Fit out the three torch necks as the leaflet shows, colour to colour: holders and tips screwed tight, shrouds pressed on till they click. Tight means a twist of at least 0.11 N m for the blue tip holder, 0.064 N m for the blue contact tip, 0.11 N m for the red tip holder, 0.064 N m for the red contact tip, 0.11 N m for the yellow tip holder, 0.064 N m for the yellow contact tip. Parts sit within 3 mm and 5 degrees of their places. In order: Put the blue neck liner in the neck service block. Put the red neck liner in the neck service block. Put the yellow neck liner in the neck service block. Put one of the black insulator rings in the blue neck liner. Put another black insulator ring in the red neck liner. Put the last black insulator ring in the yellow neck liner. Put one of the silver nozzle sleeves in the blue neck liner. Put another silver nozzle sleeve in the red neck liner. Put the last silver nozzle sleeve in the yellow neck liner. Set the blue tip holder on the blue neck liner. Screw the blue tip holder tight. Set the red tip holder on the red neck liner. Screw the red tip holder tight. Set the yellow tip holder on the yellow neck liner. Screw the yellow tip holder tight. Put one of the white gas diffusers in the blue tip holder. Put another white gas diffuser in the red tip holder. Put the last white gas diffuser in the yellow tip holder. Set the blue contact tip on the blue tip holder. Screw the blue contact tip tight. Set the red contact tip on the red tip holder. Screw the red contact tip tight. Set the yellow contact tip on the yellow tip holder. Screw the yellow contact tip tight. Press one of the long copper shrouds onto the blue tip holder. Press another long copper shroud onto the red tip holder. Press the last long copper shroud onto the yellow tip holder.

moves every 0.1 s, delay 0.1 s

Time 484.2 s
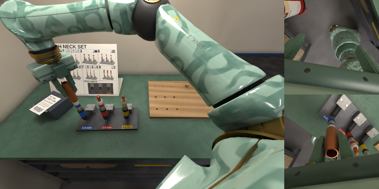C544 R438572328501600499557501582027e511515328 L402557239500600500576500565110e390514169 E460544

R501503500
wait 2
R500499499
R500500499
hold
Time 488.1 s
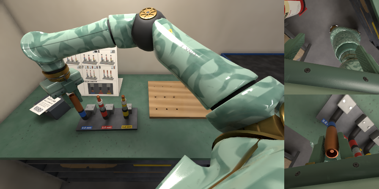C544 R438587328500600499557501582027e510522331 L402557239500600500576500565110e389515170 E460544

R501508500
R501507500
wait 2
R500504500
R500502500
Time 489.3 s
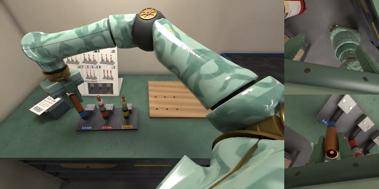C544 R438587328501600498557501582027e510522331 L402557239500600500576500565110e390514169 E460544

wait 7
R500499500500500500510
hold
hold
hold
hold
R501500499
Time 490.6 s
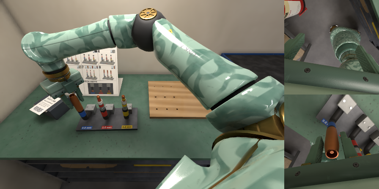C544 R438587328501600498557501582037e510522331 L402557239500600500576500565110e390514169 E460544

hold
hold
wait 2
R500498500
R500492500
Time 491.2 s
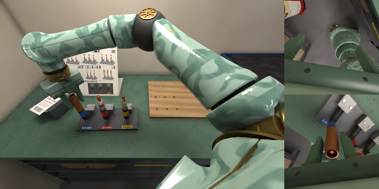C544 R438587328501600498557501582037e510522331 L402557239500600500576500565110e390514169 E460544

R500483500
R500475499
R502470500
R510470503
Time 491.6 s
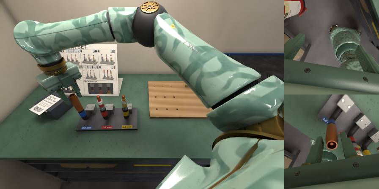C544 R438580328501600498557501582037e510519330 L402557239500600500576500565110e390514169 E460544

R520473509501501500500
R534485515501502500500
R545498520500503499500
R551505523499504499500
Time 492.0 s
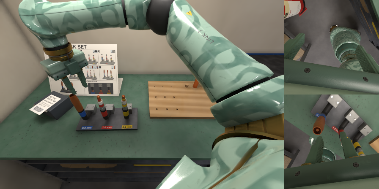C544 R448571332500600500558500581037e519513333 L402557239500600500576500565110e390514169 E460544

R552506523499504499500
R552507522500504500500
R552508522500504500503
R552509523500504499500
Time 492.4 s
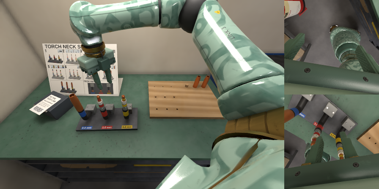C544 R470574342500600499563501578037e539513340 L402557239500600500576500565110e390514169 E460544

R551510523500504499500
R551511523500504499500
R552510523500504499500
R552510523500504499500
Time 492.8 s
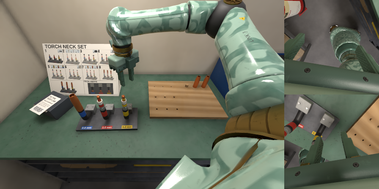C544 R490578352500600500567500574040e560518342 L402557239500600500576500565110e390514169 E460544

R551510522500505499500
R551511522500504499500
R550510523500504500500
R551510523500504500500
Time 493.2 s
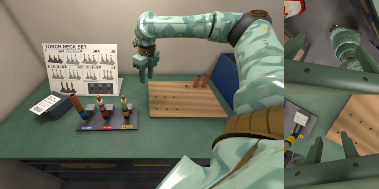C544 R509581361500600500571500570040e578524340 L402557239500600500576500565110e390514169 E460544

R551510522500504499500
R551510522500504499500
R550509523500504499500
R550509523501504499500
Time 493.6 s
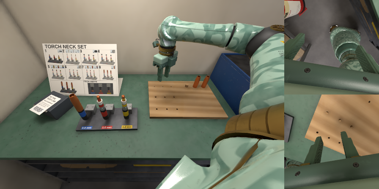C544 R530586371500600499575501566040e593531335 L402557239500600500576500565110e390514169 E460544

R550510522501504500500
R551510522500504500500
R551509523500505499500
R550509523501505499500
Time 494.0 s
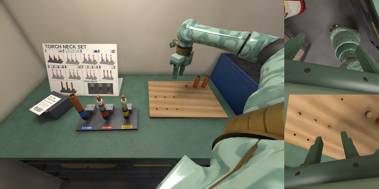C544 R554591382500600499579501561040e602537329 L402557239500600500576500565110e389514169 E460544

R549510523501504500500
R550510522
R549509522
R545508521500500499500
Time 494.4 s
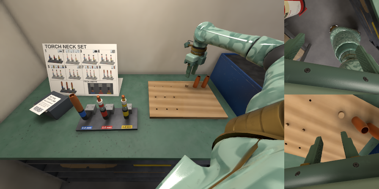C544 R574595391499600500582501557040e606539326 L402557239500600500576500565110e389514169 E460544

R539508518
R528508513
R517507508
R507504505
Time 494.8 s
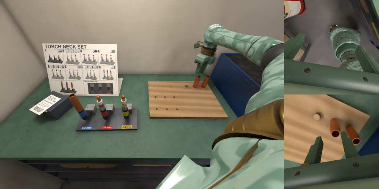C544 R588598397500600499582501557040e604539327 L402557239500600500576500565110e390514169 E460544

R502501502
hold
hold
R500502500
R499505500
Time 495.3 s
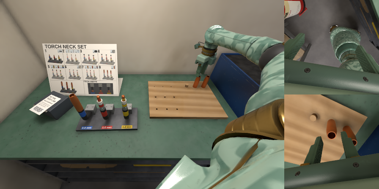C544 R590599399500600500582500557040e604539327 L402557239500600500576500565110e389514169 E460544

R499511500
R500515500
R501518500
R500520499
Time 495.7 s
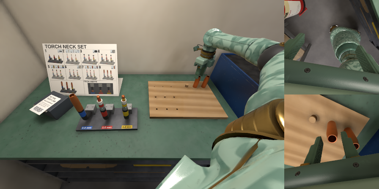C544 R590603399500600500582500557040e603540328 L402557239500600500576500565110e390514169 E460544

R500519499
R500517499
R500512500
R500508500
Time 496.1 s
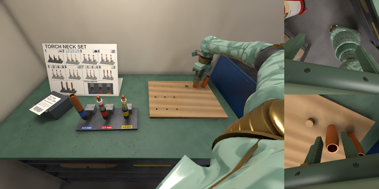C544 R590611399500600500582500557040e602541329 L402557239500600500576500565110e390514169 E460544

hold
hold
hold
R500499499500500500460
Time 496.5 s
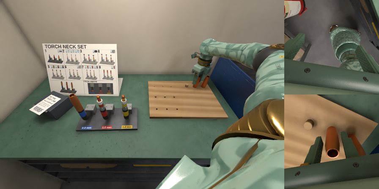C544 R590614399500600500582500557040e601542329 L402557239500600500576500565110e390514169 E460544

hold
R500500500
hold
hold
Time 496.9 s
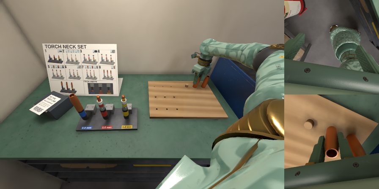C544 R590614399500600500582500557027e601542329 L402557239500600500576500565110e389514169 E460544

hold
R500493500
R500487500
R500480499
R499475498
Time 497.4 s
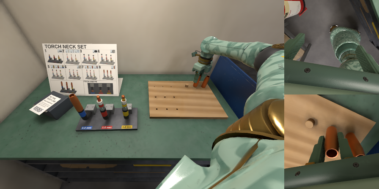C544 R590611399500600500582500557027e602541329 L402557239500600500576500565110e389514169 E460544

R490469494
R479467489
R466473482500498500500
R456481476500496501500
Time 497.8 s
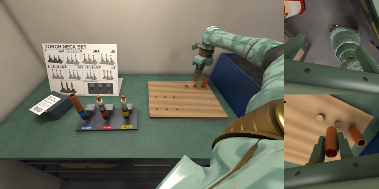C544 R586600396500600500582499557027e605540326 L402557239500600500576500565110e389514169 E460544

R452485474499495501500
R451485473499495501500
R450486473499495500500
R450486473499496500500
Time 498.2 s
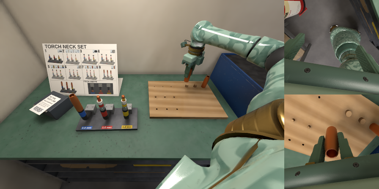C544 R567592386500600501578500562027e607540325 L402557239500600500576500565110e389514169 E460544

R450486473499495501500
R450486472499495501500e487492512
R450485473499495501500e483489514
R450485473500496501500e480487516
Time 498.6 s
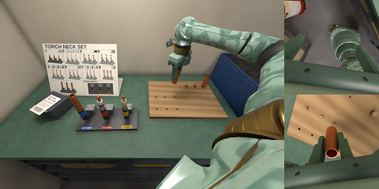C544 R544586374500600500573500568027e602538328 L402557239500600500576500565110e389515169 E460544

R450486473500496501500e478486516
R450486473499495501500
R450485472499495501500
R451485473500495501500
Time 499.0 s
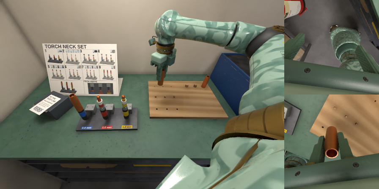C544 R526581364499600500569500572027e593532334 L402557239500600500576500565110e390514169 E460544

R451485473500495501500
R451485473499495501500
R451485473500495500500
R451485473500495500500
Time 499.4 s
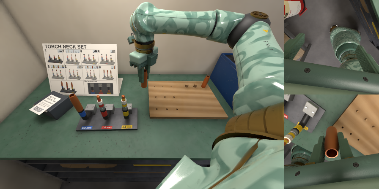C544 R504574351499600500563501577027e578525340 L402557239500600500576500565110e390514169 E460544

R451485474500496501500
R451485473499496501500
R451486474500497501500
R452486474500498501500
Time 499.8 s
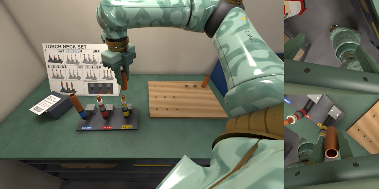C544 R483568340499600499559501581027e559518343 L402557239500600500576500565110e390514169 E460544

R456488476
R461491479
R471496485
R482501490
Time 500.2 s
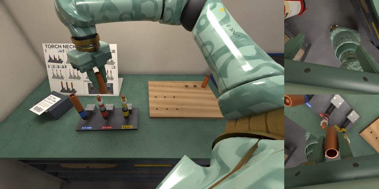C544 R467564331499600499558501582027e540512340 L402557239500600500576500565110e390514169 E460544

R492502495
hold
hold
hold
hold
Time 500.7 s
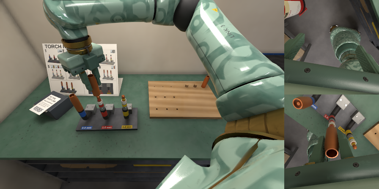C544 R462565329499600499558501582027e535512339 L402557239500600500576500565110e390514169 E460544

hold
hold
R501499500
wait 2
R501502500
R500504500
R500509500500500499500
R500512500499500498500
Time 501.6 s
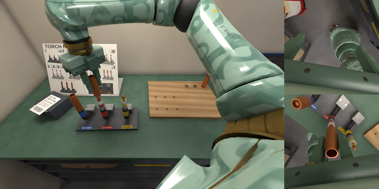C544 R462566329499600499558501582027e535513339 L402557239500600500576500565110e390514169 E460544

R501515499
R501514499
R501511499
R500506500
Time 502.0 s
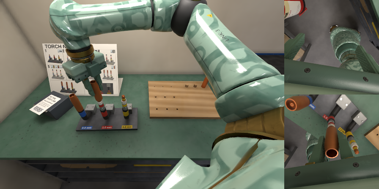C544 R462571329501600498558501582027e534516340 L402557239500600500576500565110e390514169 E460544

R500503500
hold
R501500499
R501501499
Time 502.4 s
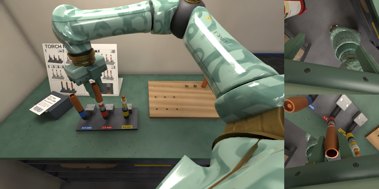C544 R462574329500600498558501582027e534517340 L402557239500600500576500565110e390514169 E460544

hold
R501502500
hold
hold
hold
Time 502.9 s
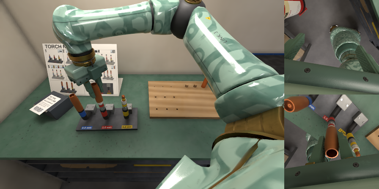C544 R462574329500600498558501582027e534517340 L402557239500600500576500565110e390514169 E460544

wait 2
R501500500
R500498499
R500499499
hold
